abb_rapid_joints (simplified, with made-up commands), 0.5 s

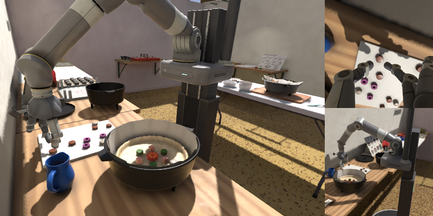R joints -10 61 -28 83 21 52 38, 682 -100 69, 0 -2 -100, 13 -99 2, 28, tips 0 -27 176, 30 121 160, 0 24 178, -30 125 157. Torso joints 836. Base. Camera 810 601 439, -66 -66 -35, -72 70 5
MoveAbsJ [-9.8,60.8,-28.1,83.1,20.6,52.0,38.1], v10, fine, tool0;
g_MoveTo 27.8;
Set_thumb [0.0,-26.7,175.6];
Set_index [30.3,121.3,160.0];
Set_middle [0.0,24.4,178.2];
Set_ring [-30.3,124.6,157.0];
Set_torso [836.4];
Set_base [0.0,0.0,0.0];

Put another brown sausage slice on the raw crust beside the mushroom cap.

MoveAbsJ [-9.6,61.0,-28.0,83.0,20.8,51.5,38.0], v10, fine, tool0;
g_MoveTo 27.9;
Set_thumb [0.0,-26.9,175.6];
Set_index [30.3,125.0,156.5];
Set_middle [0.0,24.5,178.2];
